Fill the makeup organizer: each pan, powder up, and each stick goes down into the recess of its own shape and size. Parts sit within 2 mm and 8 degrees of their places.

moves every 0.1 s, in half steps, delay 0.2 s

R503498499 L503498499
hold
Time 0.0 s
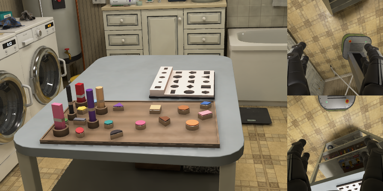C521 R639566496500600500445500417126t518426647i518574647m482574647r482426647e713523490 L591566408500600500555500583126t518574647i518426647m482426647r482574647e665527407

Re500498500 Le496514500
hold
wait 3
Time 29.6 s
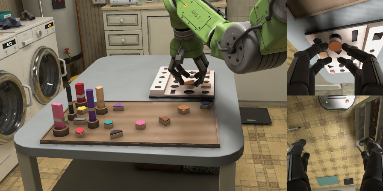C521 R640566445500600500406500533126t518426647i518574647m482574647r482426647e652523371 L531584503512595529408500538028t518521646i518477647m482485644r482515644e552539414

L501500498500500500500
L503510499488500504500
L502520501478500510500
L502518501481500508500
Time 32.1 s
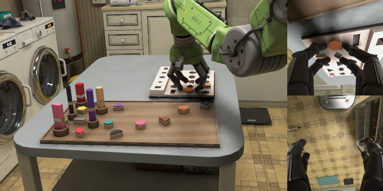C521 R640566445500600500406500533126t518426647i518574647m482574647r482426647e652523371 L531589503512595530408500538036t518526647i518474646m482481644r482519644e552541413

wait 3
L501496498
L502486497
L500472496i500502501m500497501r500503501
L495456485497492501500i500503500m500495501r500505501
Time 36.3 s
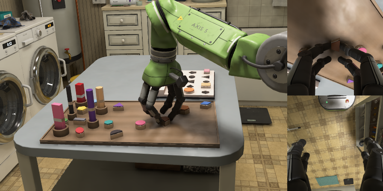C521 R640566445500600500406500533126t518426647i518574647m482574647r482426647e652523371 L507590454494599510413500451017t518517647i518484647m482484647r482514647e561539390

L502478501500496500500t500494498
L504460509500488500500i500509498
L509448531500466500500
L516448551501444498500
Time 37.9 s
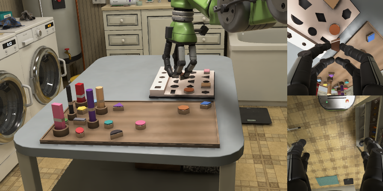C521 R640566445500600500406500533126t518426647i518574647m482574647r482426647e652523371 L522577496490599493553500415016t518516646i518484647m482492644r482508644e551521427

L536520568503424499500
L531524558503438499500e497480563
L522526541503456499500
L513526524504472500500
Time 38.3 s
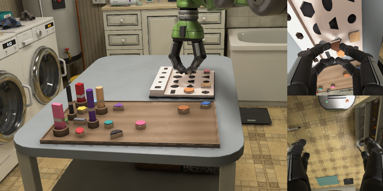C521 R640566445500600500406500533126t518426647i518574647m482574647r482426647e652523371 L530580512495599488591500459016t518516646i518484647m482492644r482508644e550512444

L506514510504484500500
hold
hold
hold
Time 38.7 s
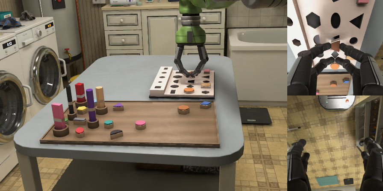C521 R640566445500600500406500533126t518426647i518574647m482574647r482426647e652523371 L533585519497599487598500481016t518516646i518484647m482492644r482508644e550510451

L502512497515500498500
L500522496525500497500
L501522491521500496500
L499510495
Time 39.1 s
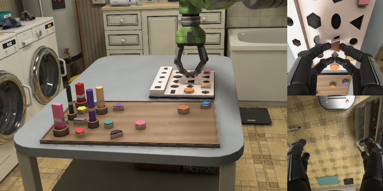C521 R640566445500600500406500533126t518426647i518574647m482574647r482426647e652523371 L534586519498600492598500482016t518516646i518484647m482492644r482508644e550512449

L500506493
hold
L502502497495500501500
L502500501487500502500
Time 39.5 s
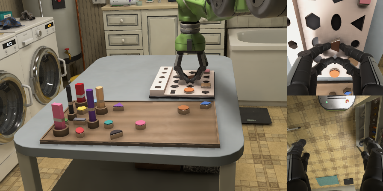C521 R640566444500600500406500533126t518426647i518574647m482574647r482426647e652523371 L533590518500600501598500482016t518516646i518484647m482492644r482508644e550517443

L501496503482500503500
L502496504482500503500
L502496501489500503500
hold
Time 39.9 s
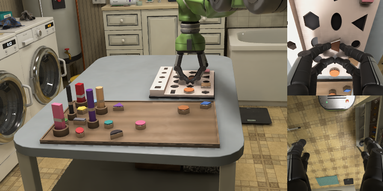C521 R640566445500600500406500533126t518426647i518574647m482574647r482426647e652523371 L533590518499600493598500482016t518516646i518484647m482492644r482508644e549514448

L502498497
hold
hold
hold
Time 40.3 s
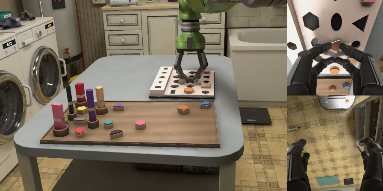C521 R640566445500600500406500533126t518426647i518574647m482574647r482426647e652523371 L533590519498599488598500482016t518516646i518484647m482492644r482508644e549512451

Lt500497499i500505498
Lt500499500i500501500
Lt500501500i500499500m500499500r500501500e501506503
Lt500502500i500498500m500498500r500502500
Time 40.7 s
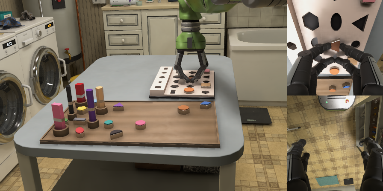C521 R640566445500600500406500533126t518426647i518574647m482574647r482426647e652523371 L533590519498599488598500482016t518516647i518484647m482492644r482508644e549512451

Lt500502500i500497500m500497500r500503500
Lt500502499i500496500m500496500r500504500
Lt500508500i500490500m500488502r500512502
Lt500509500i500487500m500485502r500515502
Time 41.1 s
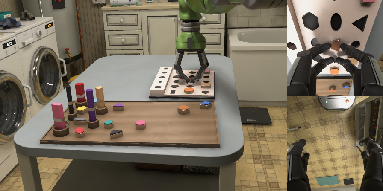C521 R640566445500600500406500533126t518426647i518574647m482574647r482426647e652524371 L533590519498599488598500482020t518519647i518482647m482490644r482510644e549513451

Li500487500m500487502r500513502
Li500490500m500492501r500508501
Lr500504501
Li500498500m500498500
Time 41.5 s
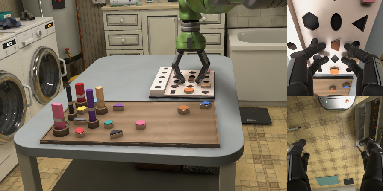C521 R640566445500600500406500533126t518426647i518574647m482574647r482426647e652524371 L533590519498599488598500482042t518528647i518470647m482475646r482524646e549513451

hold
Re499498502 Li500502500m500499500r500501500e502506501
Li500503500
L500496496i500504500
L499486495500502500500i500505500
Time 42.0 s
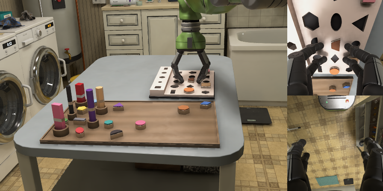C521 R640566445500600500406500533126t518426647i518574647m482574647r482426647e652523371 L533590519498599488598500482045t518528647i518467646m482473646r482527647e549513451

L496468491500506500500i500503500
L485456475497520501500
L465454449495540501500
L447464424491562504500
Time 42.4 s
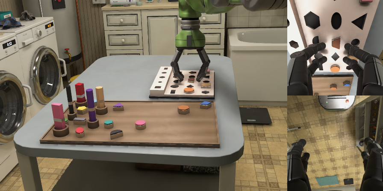C521 R640566445500600500406500533126t518426647i518574647m482574647r482426647e652523371 L533587518498599488598500480040t518528647i518471647m482473646r482528646e549513450

L434478404490578506500
L427490396489586507500
L425496395490588508500
L429500397491588511500
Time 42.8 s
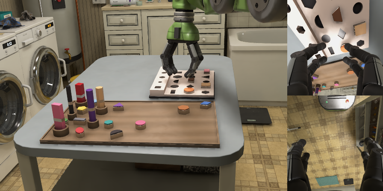C521 R640566445500600500406500533126t518426647i518574647m482574647r482426647e652523371 L523580505490599487583501444040t518528647i518472647m482473646r482528646e549516438

L431500398493588512500
L432500396495590513500
L433500394496590514500
L434502396499588513500
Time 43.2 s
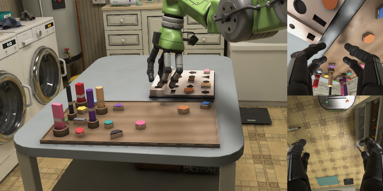C521 R640566445500600500406500533126t518426647i518574647m482574647r482426647e652523371 L507579484477597493534501406040t518528647i518472647m482472646r482528646e551527417

L437502395499588513500
L439502396502588513500
L440504394504588512500
L445506402504582512500
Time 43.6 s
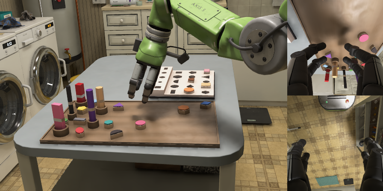C521 R640566444500600500406500533126t518426647i518574647m482574647r482426647e652523371 L493579463469595511471501404040t518528647i518472647m482472646r482528646e557535396

L451508415506572510500
L461510432505556508500
L473516451504538505500
L486514473501522503500
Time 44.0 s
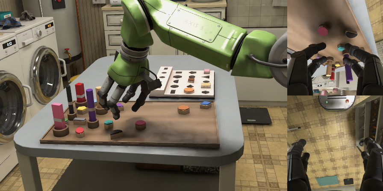C521 R640566444500600500406500533126t518426647i518574647m482574647r482426647e652523371 L482580444475592532423501437040t518528647i518472647m482472646r482528646e564538389

L496506488
L500500496499502502500
hold
hold
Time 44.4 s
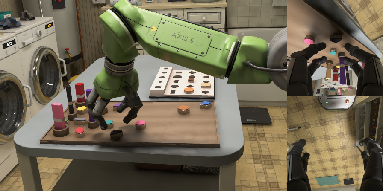C521 R640566445500600500406500533126t518426647i518574647m482574647r482426647e652523371 L478583438480591538412501453040t518528647i518472647m482472646r482528646e563539390

L501510498e503488499
L501520498e504492498
L501518498
L501512498
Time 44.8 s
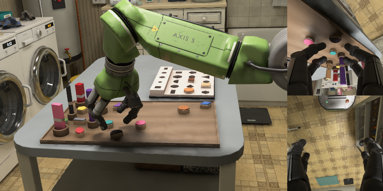C521 R640566444500600500406500533126t518426647i518574647m482574647r482426647e652523371 L478584438480590537412500452040t518528647i518472647m482472646r482528646e563538390

L501510498
L502512497
L501510498
L501506498
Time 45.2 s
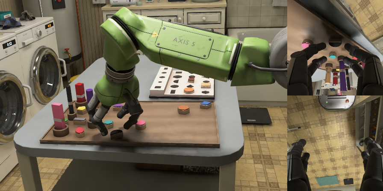C521 R640566445500600500406500533126t518426647i518574647m482574647r482426647e652523371 L478587438480591537412500452040t518528647i518472647m482472646r482528646e564539390

L501504498
hold
hold
hold
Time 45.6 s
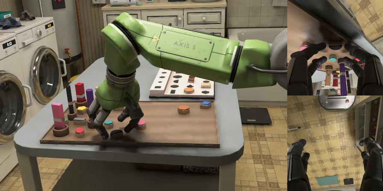C521 R640566445500600500406500533126t518426647i518574647m482574647r482426647e652523371 L478589438480590537412500452040t518528647i518472647m482472646r482528646e564539390

Lt500494500i500505500m500505500r500495500
Lt500489500i500511500m500510500r500490500
Lt500497499i500505499m500505499r500495499
Lt500499500i500501500m500501500r500499500
Li500499500m500503501r500496501
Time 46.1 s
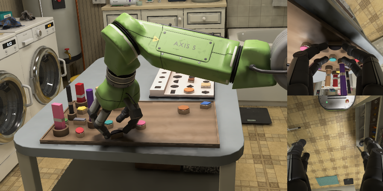C521 R640566445500600500406500533126t518426647i518574647m482574647r482426647e652523371 L478589437480590537412500452029t518522647i518477647m482478646r482522647e564539390

Lt500495499i500505499m500504499r500496499
Lt500493498i500509498m500507498r500492498
hold
L502488501i500510498m500504499
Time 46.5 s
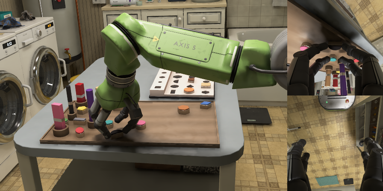C521 R640566445500600500406500533126t518426647i518574647m482574647r482426647e652523371 L478589437480591537412500452028t518521647i518477647m482482646r482518646e564539390

L504472505500498500500
L512456523500492500500
L527446553500484500500
L539450579500478500500
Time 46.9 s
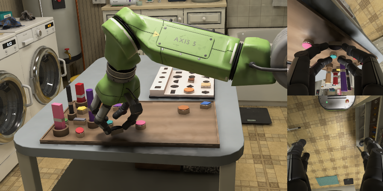C521 R640566445500600500406500533126t518426647i518574647m482574647r482426647e652523371 L478587438479591537412500452027t518521646i518478647m482486645r482514645e564538390

L549464597500472500500
L552478608501470498500
L554488612501468498500
L553494611503468499500
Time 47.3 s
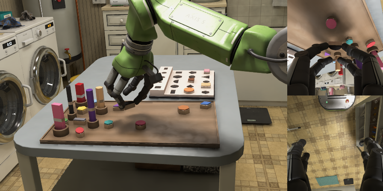C521 R640566444500600500406500533126t518426647i518574647m482574647r482426647e652523371 L487577456473591532422499437027t518521646i518478647m482487644r482514645e564536389

L554498612503468499500
L554500612503468499500
L555500610501466498500
L555502610501466498500
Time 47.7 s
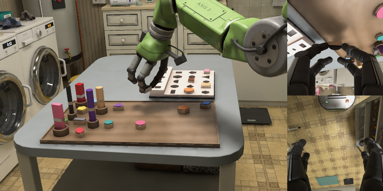C521 R640566445500600500406500533126t518426647i518574647m482574647r482426647e652523371 L498576479466591525439499421027t518521646i518478647m482487644r482513645e558535396

L555502610502468501500
L555508607502468501500
L553514606503470499500
L548520596503472499500
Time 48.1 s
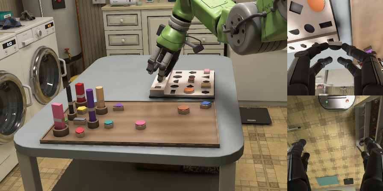C521 R640566445500600500406500533126t518426647i518574647m482574647r482426647e652523371 L509577503460590516460499408027t518521646i518478647m482487644r482513645e554531416

L541524580503476499500
L531526558501482498500
L521526536501490498500
L511520516504494498500
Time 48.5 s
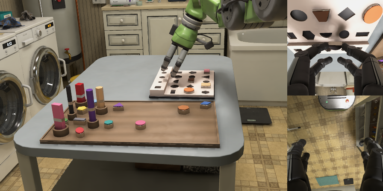C521 R640566445500600500406500533126t518426647i518574647m482574647r482426647e652523371 L517581520458590509477499403027t518521646i518478647m482487644r482513645e555524438

hold
hold
L499498497
hold
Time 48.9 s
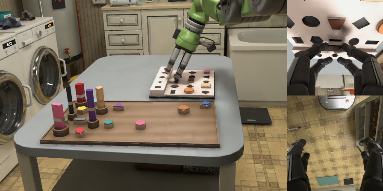C521 R640566445500600500406500533126t518426647i518574647m482574647r482426647e652523371 L520586526458591507483500402027t518521646i518478647m482487644r482513645e555521444

hold
L502504497502504515500
L505506496504506528500
L509508493506504529500
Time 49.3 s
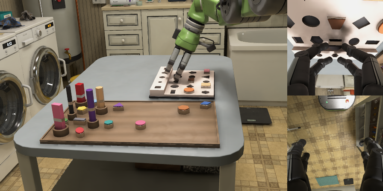C521 R640566445500600500406500533126t518426647i518574647m482574647r482426647e652523371 L520586526458590508482500402027t518521646i518478647m482487644r482513645e555521444

L508504498506502522500
L508506495
L507502497
L501500498500500493500
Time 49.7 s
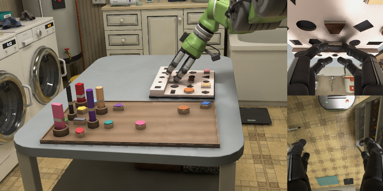C521 R640566445500600500406500533126t518426647i518574647m482574647r482426647e652523371 L521587525443581512479500402027t518521646i518478647m482487644r482513645e559525441

L496500500497500482500
L491502499495500474500
L491502499495500474500
L494502499497500482500
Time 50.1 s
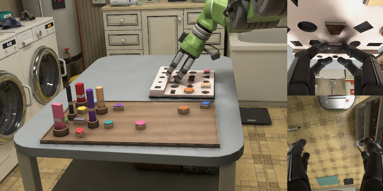C521 R640566445500600500406500533126t518426647i518574647m482574647r482426647e652523371 L521588525449585511479500402027t518521646i518478647m482487644r482513645e558525442

hold
hold
hold
Lt500497500i500504499
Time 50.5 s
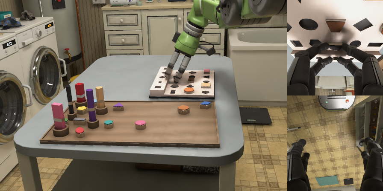C521 R640566445500600500406500533126t518426647i518574647m482574647r482426647e652523371 L520588526459591509479501402027t518521647i518478647m482487644r482513645e555523444

Lt500501500i500501500
Li500499500m500499500r500501500
Lt500502500i500498500m500498500r500502500
Lt500502500i500497500m500497500r500503500
Lt500503500i500496500m500496500r500504500
